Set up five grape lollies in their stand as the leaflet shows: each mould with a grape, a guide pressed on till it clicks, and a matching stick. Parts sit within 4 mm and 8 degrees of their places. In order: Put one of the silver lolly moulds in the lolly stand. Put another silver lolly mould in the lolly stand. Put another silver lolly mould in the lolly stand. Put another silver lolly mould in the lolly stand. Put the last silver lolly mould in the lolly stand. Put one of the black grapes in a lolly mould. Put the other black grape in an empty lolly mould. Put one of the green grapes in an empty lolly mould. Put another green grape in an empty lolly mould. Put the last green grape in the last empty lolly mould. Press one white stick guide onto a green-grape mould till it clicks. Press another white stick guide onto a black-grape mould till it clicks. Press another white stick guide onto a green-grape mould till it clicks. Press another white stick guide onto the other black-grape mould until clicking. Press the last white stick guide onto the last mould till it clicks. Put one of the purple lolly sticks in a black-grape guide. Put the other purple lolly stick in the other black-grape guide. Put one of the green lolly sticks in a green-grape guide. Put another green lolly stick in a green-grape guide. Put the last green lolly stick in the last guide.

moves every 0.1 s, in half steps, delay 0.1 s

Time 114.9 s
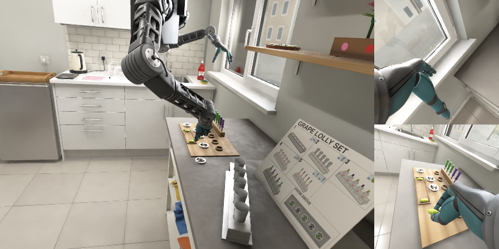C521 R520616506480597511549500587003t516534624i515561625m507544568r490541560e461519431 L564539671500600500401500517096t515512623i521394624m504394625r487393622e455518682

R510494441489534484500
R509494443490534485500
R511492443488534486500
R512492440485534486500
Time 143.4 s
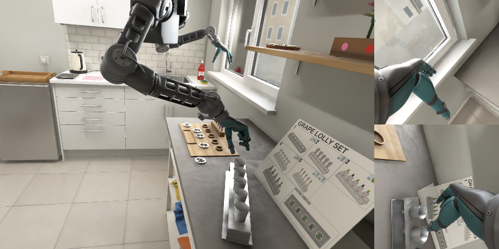C521 R557599453527582450588500547056t515503627i517591627m505557610r490540566e444524438 L564539671500600500401500517096t515512623i521394624m504394625r487393622e455518682

Ri505510497m502534506
Rm502518500
hold
Rm500504500
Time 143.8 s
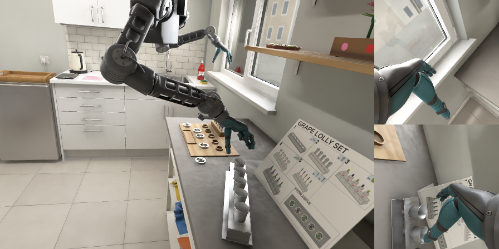C521 R557599453527582450588500547096t515488623i523605624m506606626r490540566e444524438 L564539671500600500401500517096t515512623i521394624m504394625r487393622e455518682

hold
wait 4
R492504506503504500500t500511502i500490502m500493500
R483510514508510504500i500485502m500488500
R471516528515518507500t500509501i500491501m500488500
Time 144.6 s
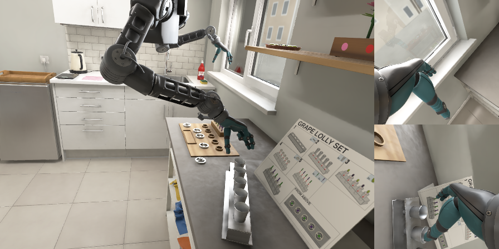C521 R555600455525584451590500544087t515496624i523596626m506600625r490540566e443525439 L564539671500600500401500517096t515512623i521394624m504394625r487393622e455518682

R463522534520524508500t500505500i500496500m500495500
R454526539523526508500t500504500i500498500m500495500
R451528542525528507500i500499500m500498500
R451528542526528506500t500506501i500497500m500496500r500500498
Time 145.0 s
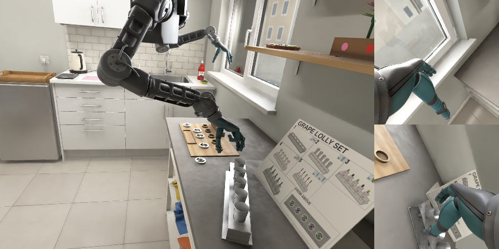C521 R546605463511592462596499527075t515502624i523591626m506592625r490540566e437530446 L564539671500600500401500517096t515512623i521394624m504394625r487393622e455518682

R449528543526528506500t500502500i500501500m500499500r500501500
R451528542525528504500t500505500i500499500m500497500r500500499
R451528542527528503500t500499500m500499500r500500501
R451528542527528500500t500498500m501500500
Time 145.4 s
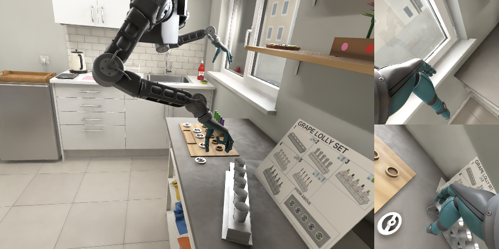C521 R536611471503597476600499509069t515506625i523591626m506590625r490540565e431532453 L564539671500600500401500517096t515512623i521394624m504394625r487393622e455518682

R450528540526528499500m500501500e456506548
R453530538523526498500
R460532533520522498500
R472534522514516500500
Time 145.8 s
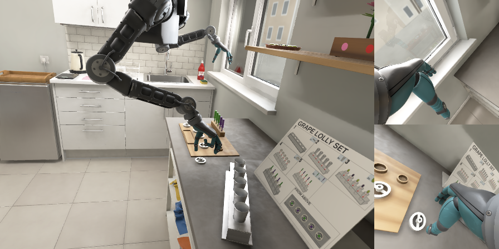C521 R526617480500600494599499489071t515504625i523590626m506590625r490540566e422534463 L564539671500600500401500517096t515512623i521394624m504394625r487393622e455518682

R484532511509508499500
R493520505
hold
hold
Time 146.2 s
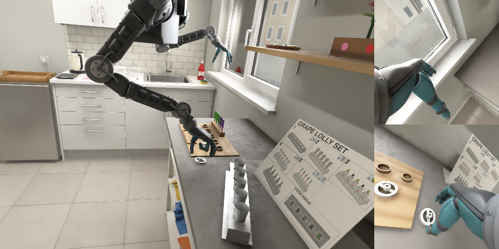C521 R523622483501600500599499484071t515504625i523590626m506590625r490540566e419535469 L564539671500600500401500517096t515512623i521394624m504394625r487393622e455518682

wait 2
R503508500t500503500i500496500m500495500
R504516502
R502524503500502503500t500503500m500495500
R502532503t500503500i500496500m500495500
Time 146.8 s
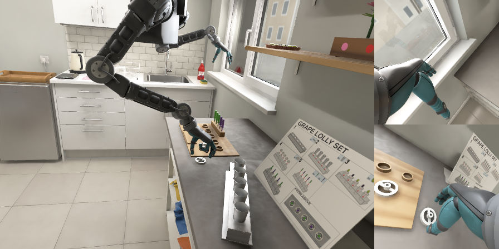C521 R523624483501600500599499484066t515506625i523587626m506586625r490540566e419536470 L564539671500600500401500517096t515512623i521394624m504394625r487393622e455518682

R504534502t500503500m500495500
R501532502t500503500i500496500m500495500
R500522500t500503500i500496500m500495500
R500514500t500503500i500496500m500495500
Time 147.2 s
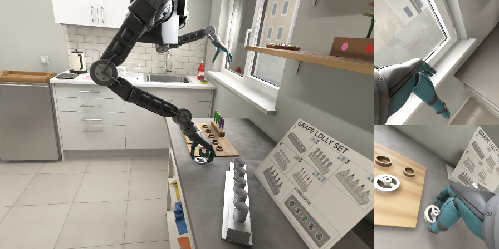C521 R524630484500600500599500483058t515509625i523583626m506581625r490540566e422538473 L564539671500600500401500517096t515512623i521394624m504394625r487393622e455518682

R499508498t500504500i500495500m500495500
Rt500504500i500495500m500495500
Ri500495500m500495500
Ri500495500m500495500
